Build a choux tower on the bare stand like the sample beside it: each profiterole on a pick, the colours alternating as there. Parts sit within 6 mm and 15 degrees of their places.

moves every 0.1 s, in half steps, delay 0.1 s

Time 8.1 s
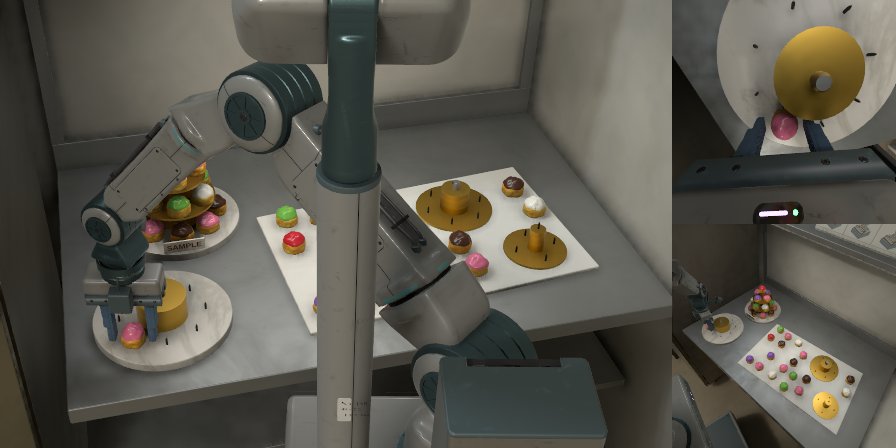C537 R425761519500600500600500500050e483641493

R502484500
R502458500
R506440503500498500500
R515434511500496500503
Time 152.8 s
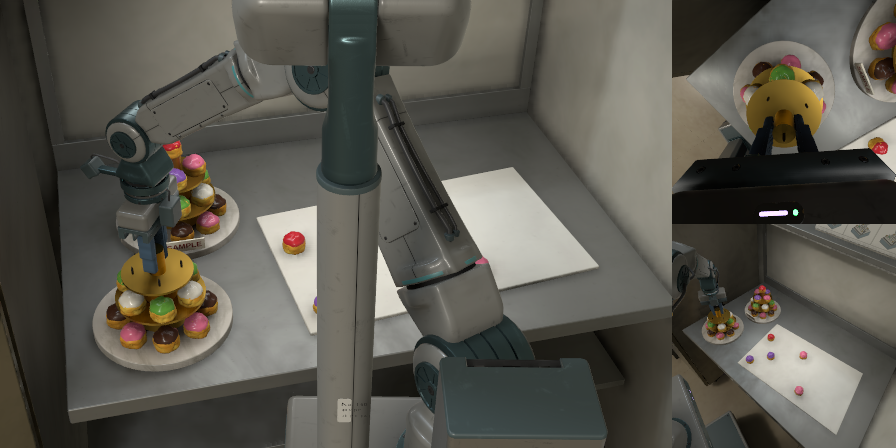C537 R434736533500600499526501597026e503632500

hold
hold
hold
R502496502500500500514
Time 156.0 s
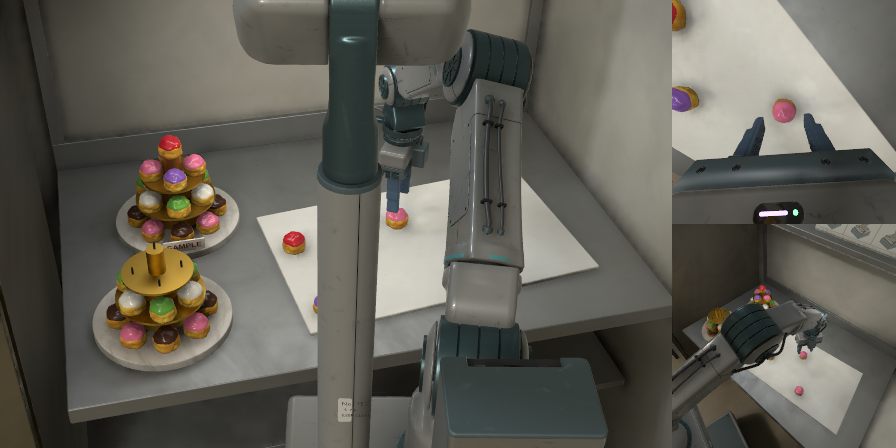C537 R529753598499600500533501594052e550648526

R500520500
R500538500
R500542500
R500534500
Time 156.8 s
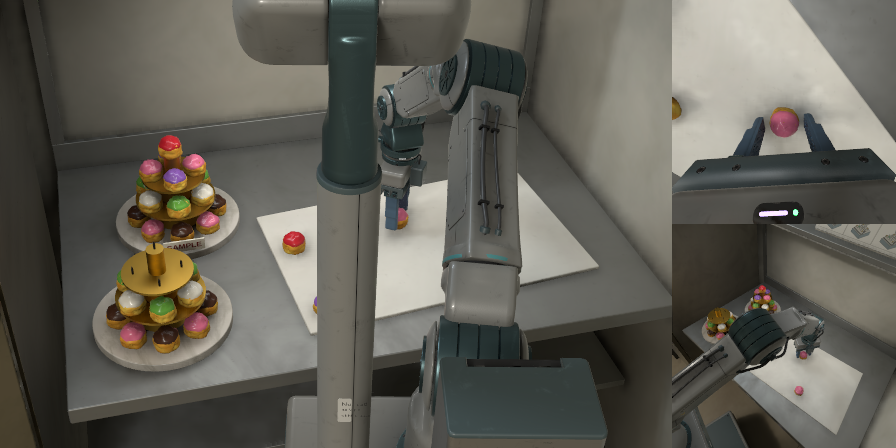C537 R529763598499600500533501594052e550654529

R502500500500500500493
hold
R500500500500500500493
hold
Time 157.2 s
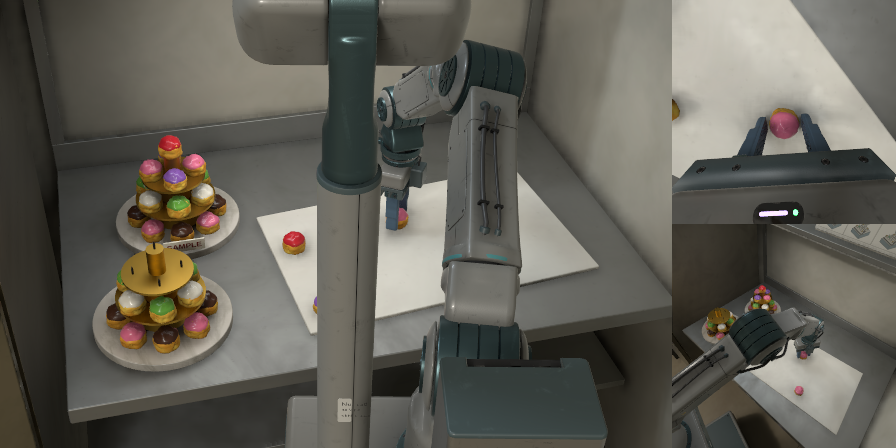C537 R529763598499600500533501594039e550654529

R500500500500500500493
hold
hold
R500500500500500500493
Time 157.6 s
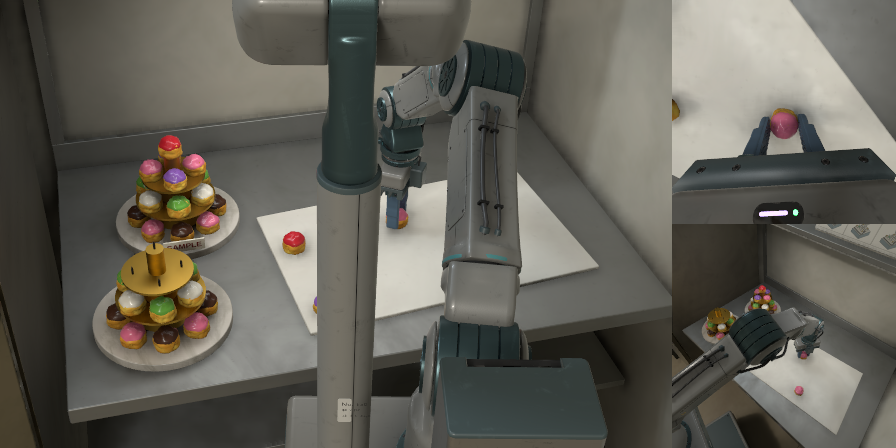C537 R529763599499600500533501594035e550654529

hold
hold
hold
R480492484
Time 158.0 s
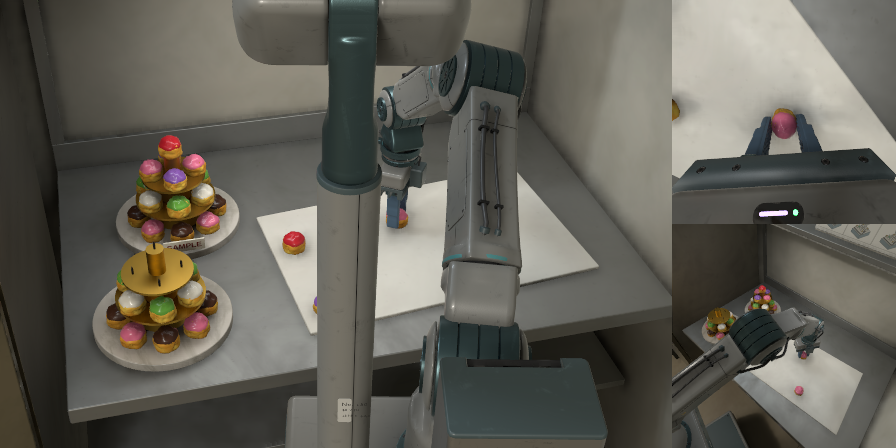C537 R529763598499600500534501594032e550654529

R459482468
R437470456
R427464447
R422462443
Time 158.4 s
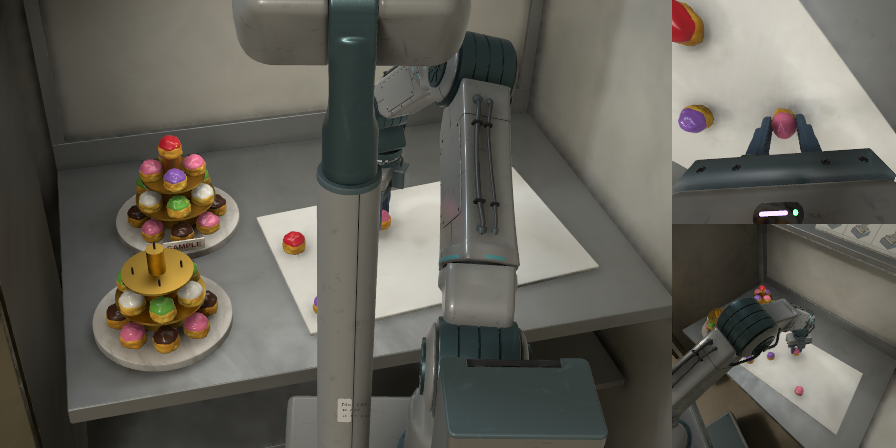C537 R517758590499600500533500594031e544645524

R420462441
R420464443
R422464443
R422464441
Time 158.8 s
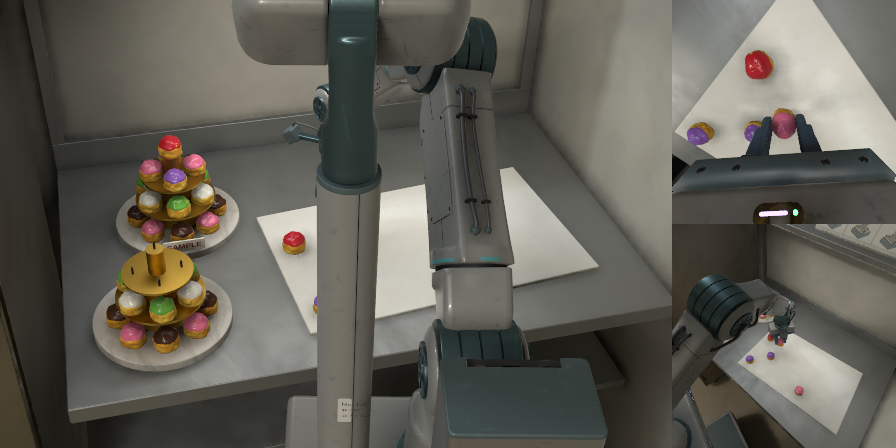C537 R499749577500600500533500594031e535637517

R422464441
R422464443
R422464443
R420462443500500500500e471480471
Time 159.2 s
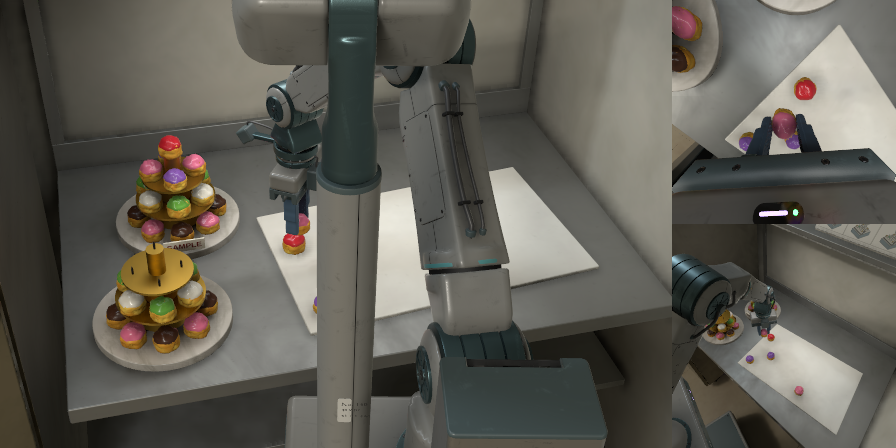C537 R480740563500600500533500594031e527630509

R420464441
R422464443
R422464443
R420462443
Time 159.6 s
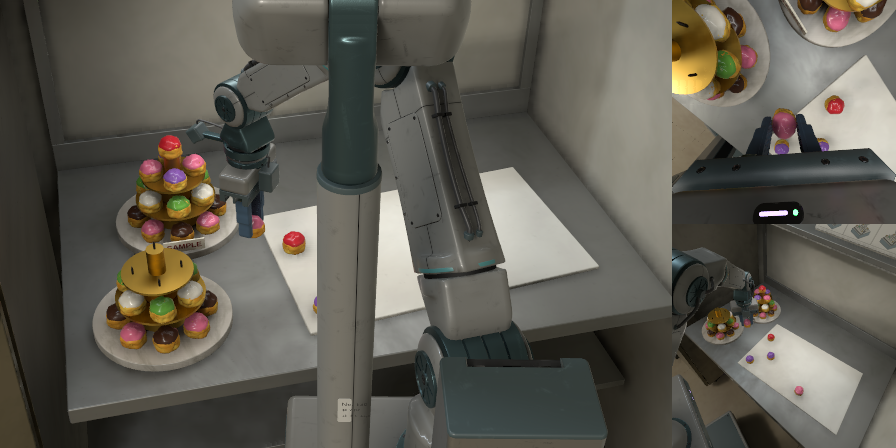C537 R462732551500600500533500594031e520627503

R422464443
R424464445
R429466447
R442474457
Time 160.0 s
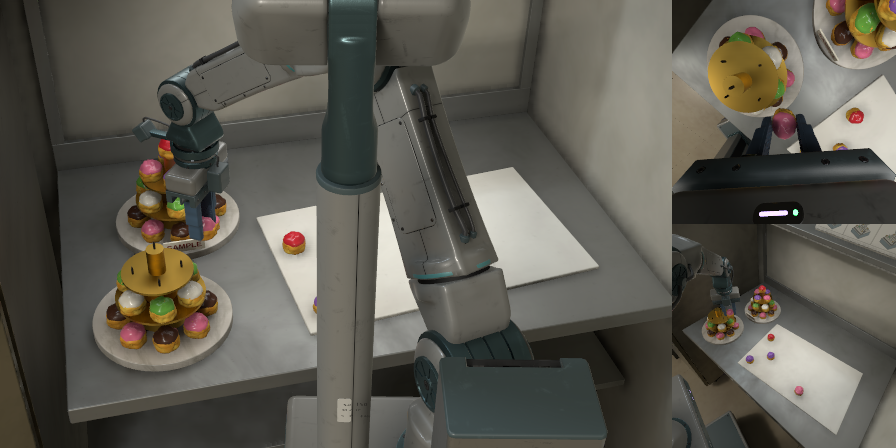C537 R448726540500600500534500594031e512625497

R459482470
R479490486
hold
hold
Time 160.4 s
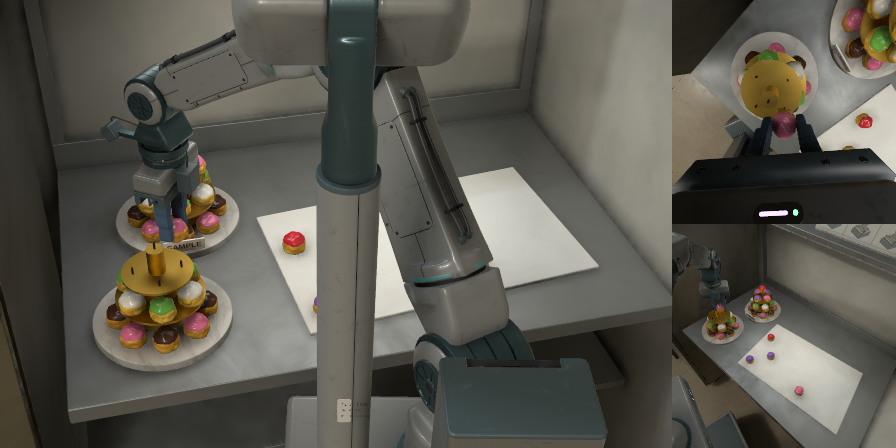C537 R442723536500600500533500594031e510625496

hold
hold
R504520498
R508540497
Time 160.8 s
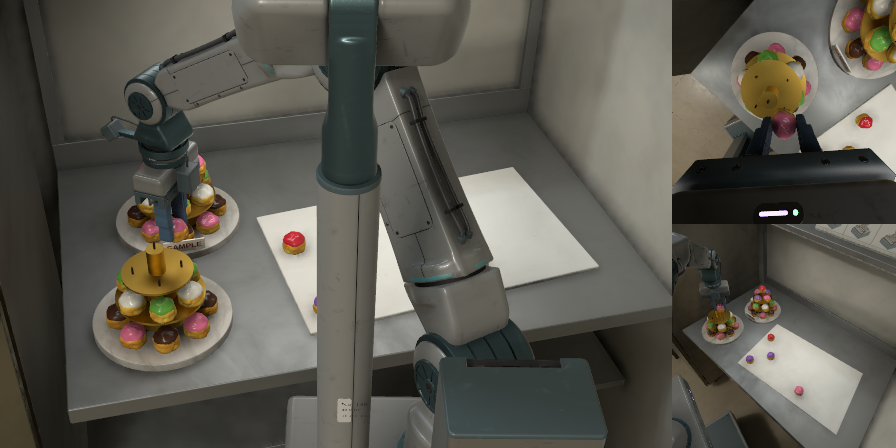C537 R442725536500600500533500594031e510625496

R508546497
R504544498
R502536498
R502528500
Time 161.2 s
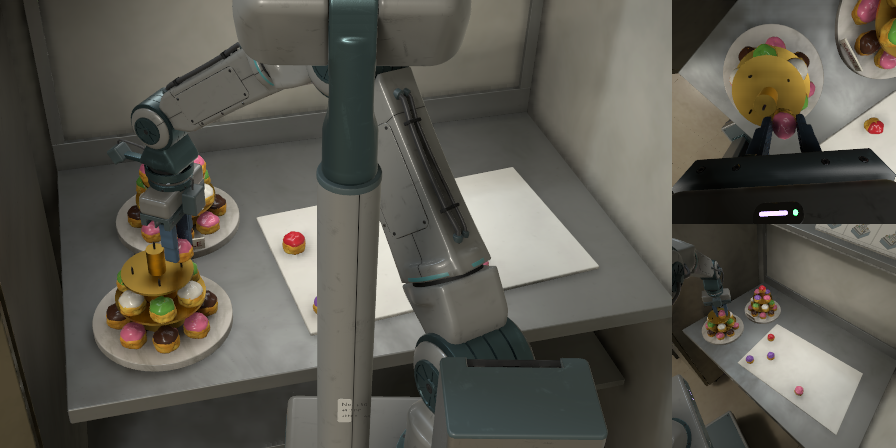C537 R443734536500600499533501594031e508628499

R502520500
R502516500
R500510500
R500506500
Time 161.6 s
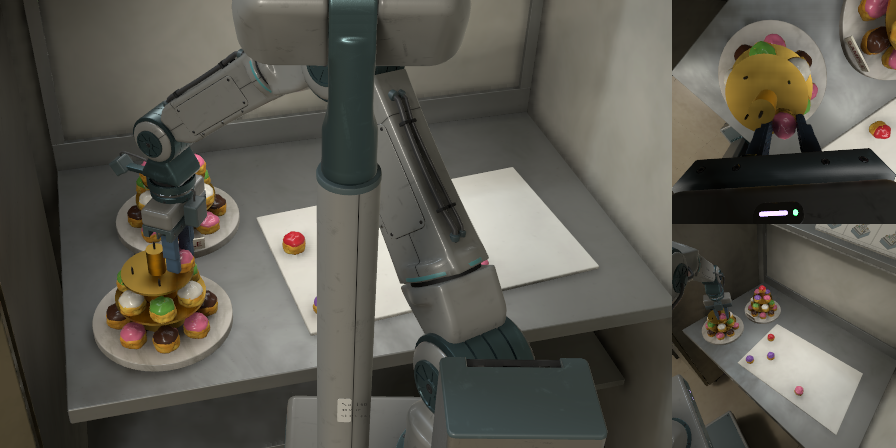C537 R443738536500600499533501594031e507629500

hold
hold
R500502500500500500518
hold
hold
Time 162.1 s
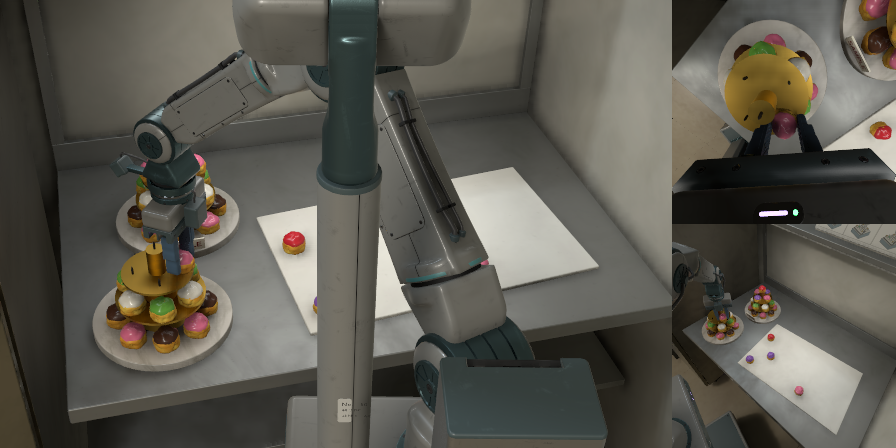C537 R443738536500600499533501594049e507630500

hold
R502486500
R506460501500502500500
R522452502500504498500
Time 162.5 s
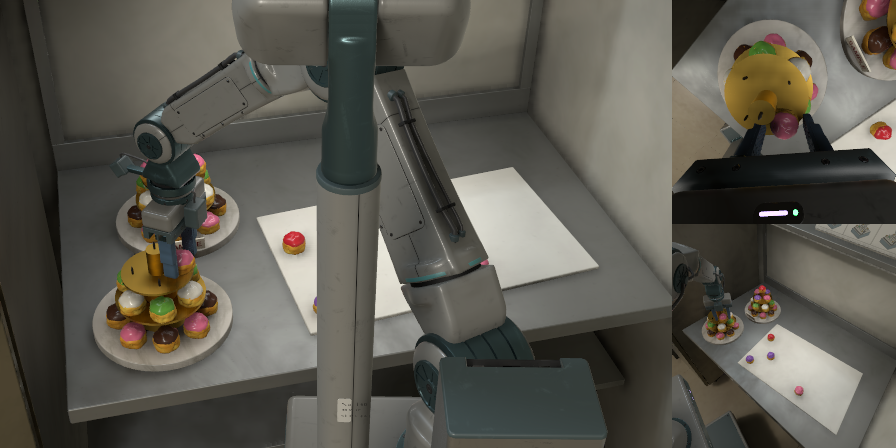C537 R444735536500600500534500594049e508628499

R545466504500506498503
R563492506498508498500
R579518506498510496500
R589538508498512496500
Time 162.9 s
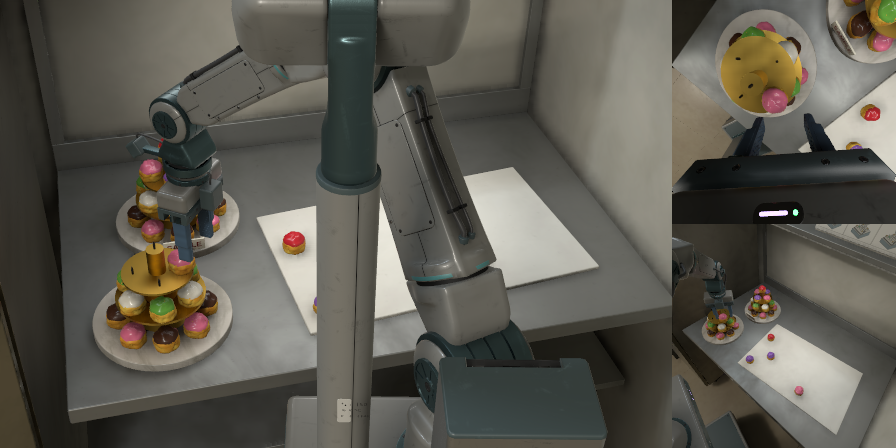C537 R454731536501600499538501592052e515623496

R595546509498512496500
R599548509498514496500
R601548508499516494500
R599548509499514494500
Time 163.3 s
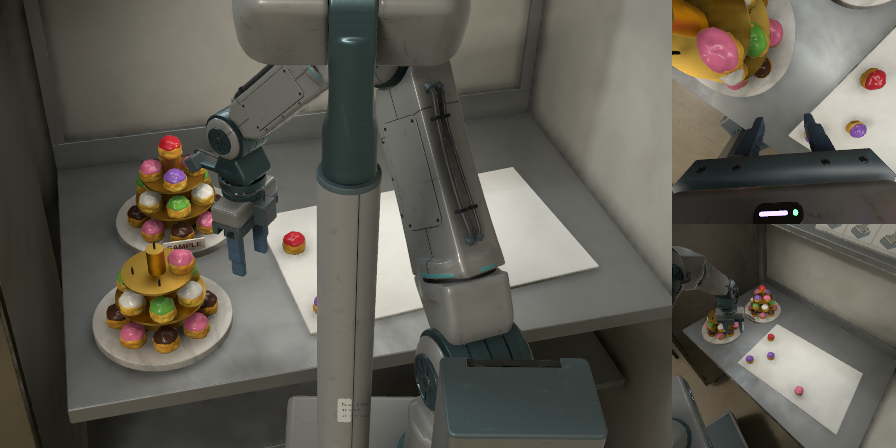C537 R478743538504600497549500587052e522622497

R599548509498512496500
R587542508498512496500
R567530506498508498500
R540518502500504498500
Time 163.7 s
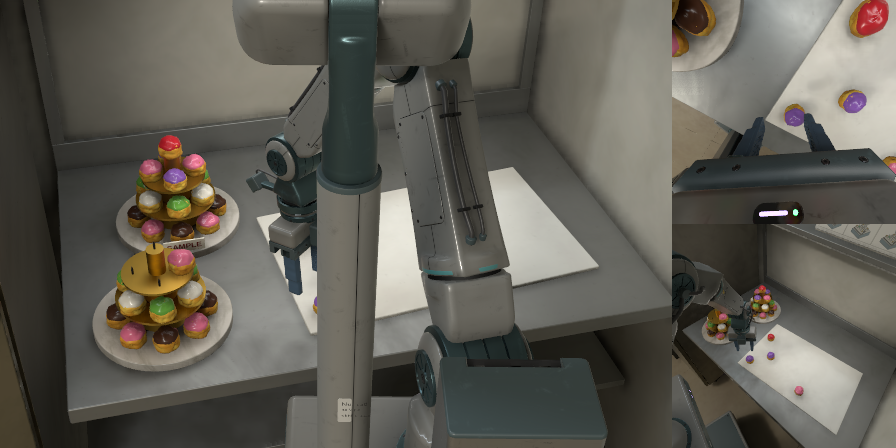C537 R495751540506600495556500583052e527623501

R516508502500502498500
R502502500
hold
hold
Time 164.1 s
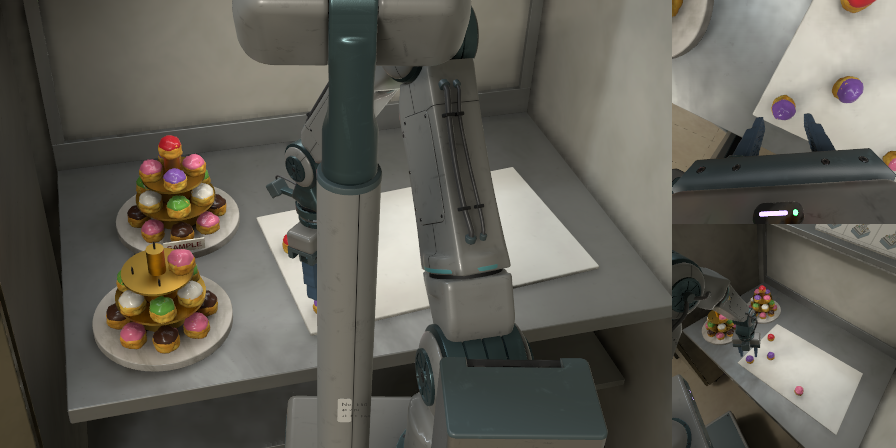C537 R498753540507600495557500582052e527623501

R500520500
R500538500
R500542500
R500534500
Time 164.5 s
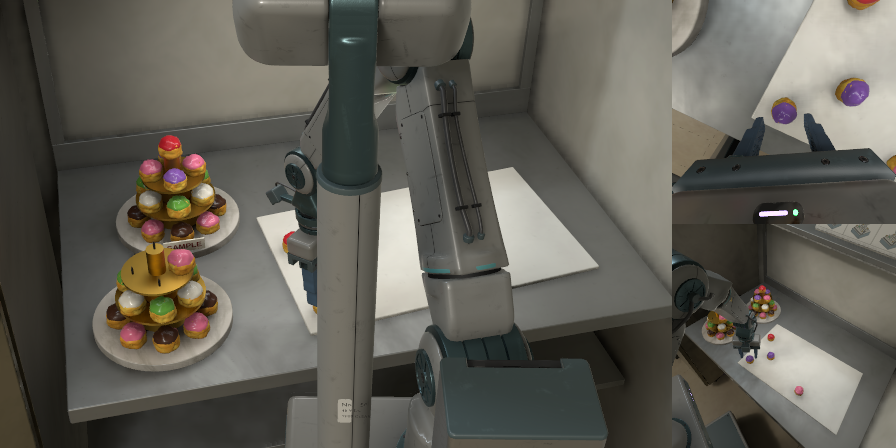C537 R499759540507600495557500582052e525627505

R500524500
R500516500
R500508500
R500504500
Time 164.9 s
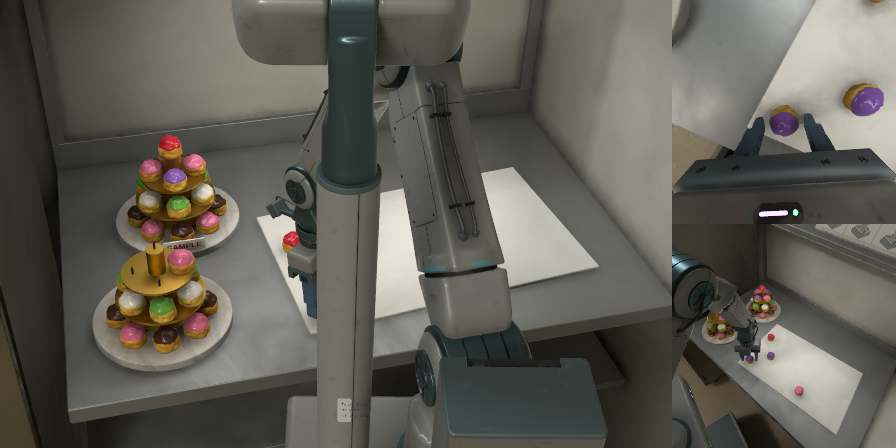C537 R498763540507600495557500582052e524629507

hold
hold
R500500500500500500493
hold
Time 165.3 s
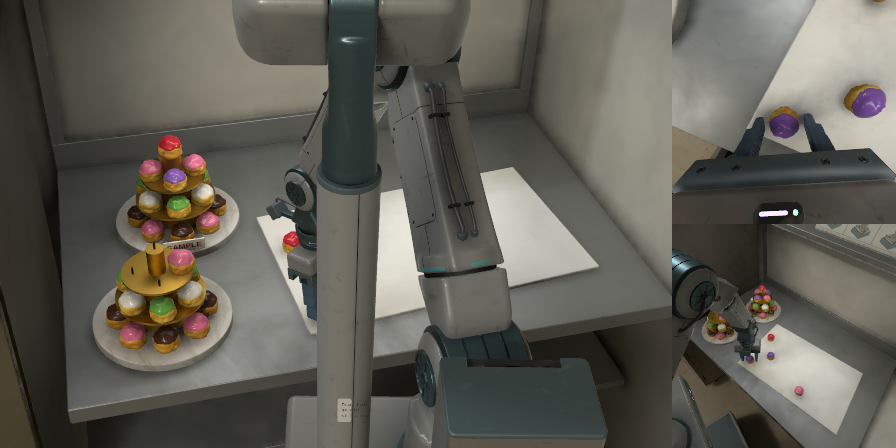C537 R498763540507600495557500582052e524629507

R500500500500500500493
hold
R502498500500500500493
hold
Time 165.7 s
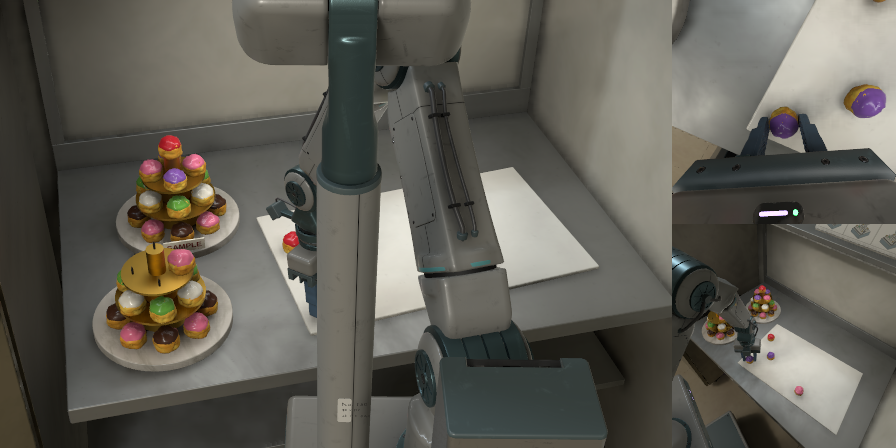C537 R498763540507600495557500582039e524629507

R500500500
R500500498500500500493
R500500500
R500500500
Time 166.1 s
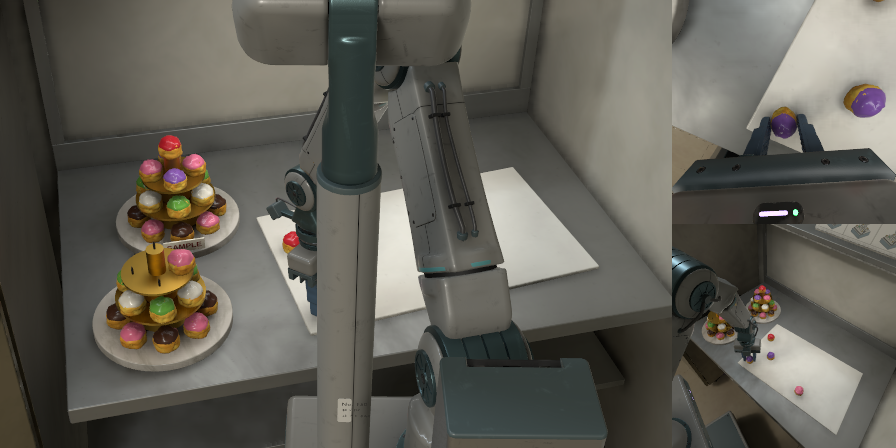C537 R499763540507600495557500582034e524629507

hold
R496498500500500500496
R478482500500502500500
R458466502
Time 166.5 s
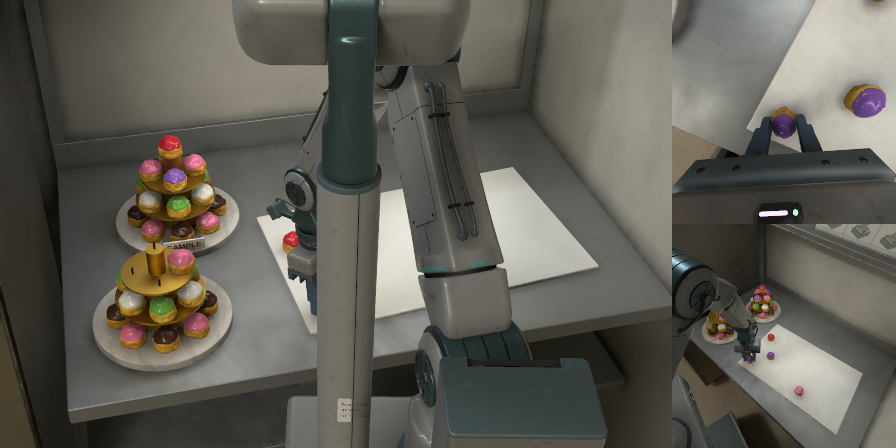C537 R498762540507600495557500582033e523629507

R436450504500504500500
R422438505500506500500
R416434504500506500500
R416434502500508500500
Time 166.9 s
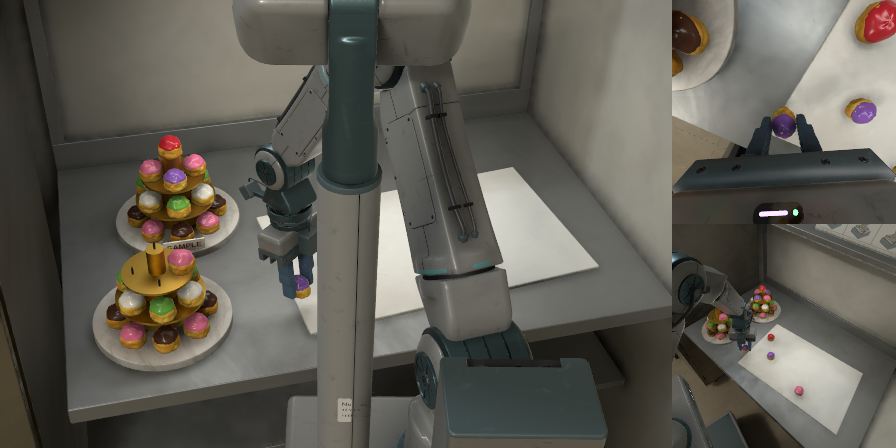C537 R483751541507600495560500580033e519626502

R416434504500508502500
R416434504500506502500
R416436506500506500500
R414438506500508500500
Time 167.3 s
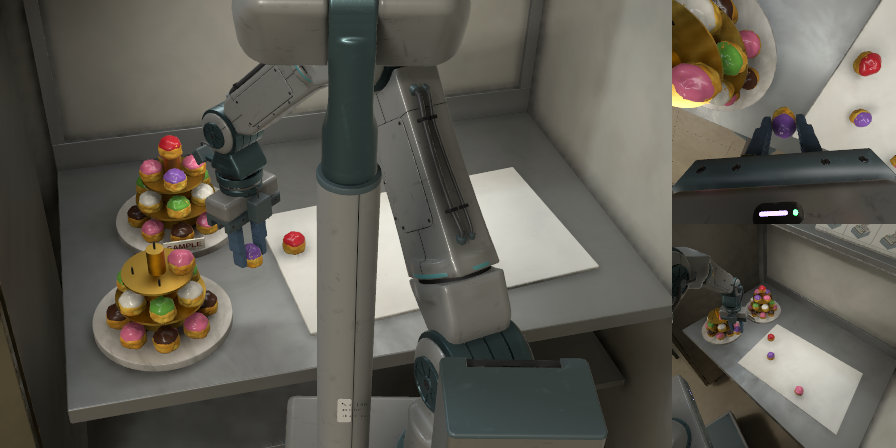C537 R465736542506600494564500577033e513625498

R412450504500508500500
R412460504500506500500
R406472505500506500500
R406480505500506500500
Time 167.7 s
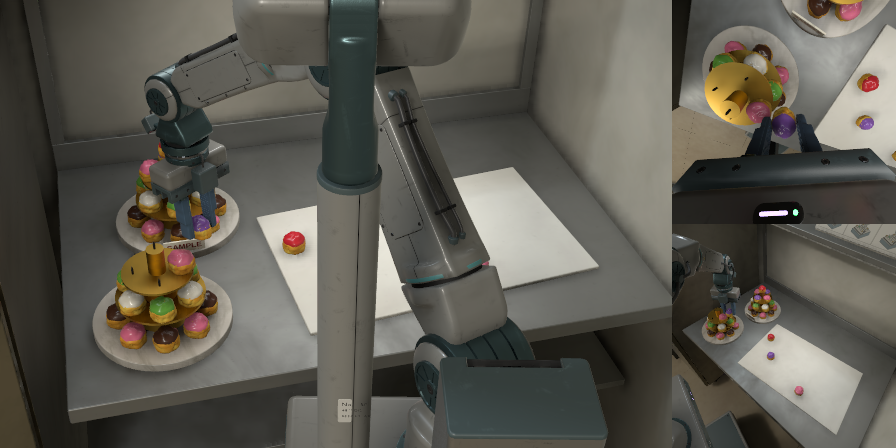C537 R445726543507600494568500573033e503631499

R422488503500504502500
R446492503500502502500
R474494502
R492498501
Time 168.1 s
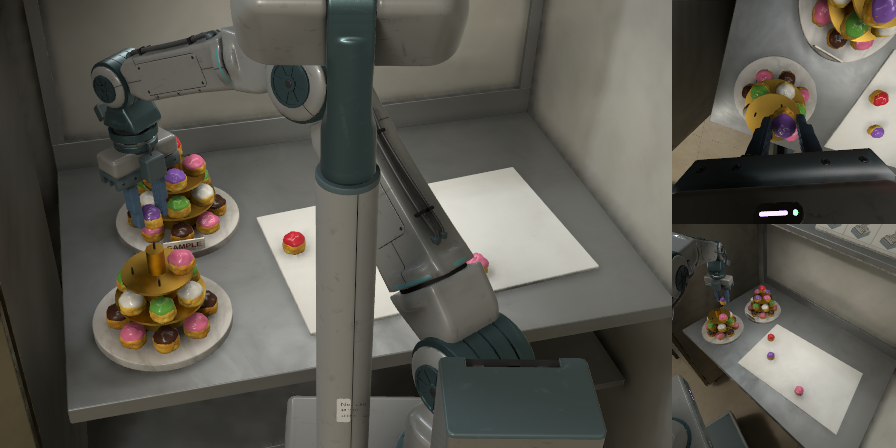C537 R430723544506600493570500571033e496637501

hold
hold
R506520495
R511538491
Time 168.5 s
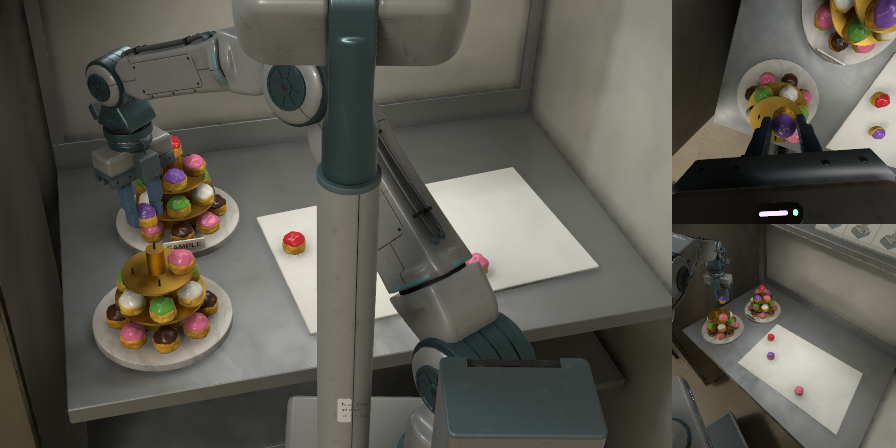C537 R430726544506600493570500571033e496637501

R513546491
R509544493
R504538496
R500528498
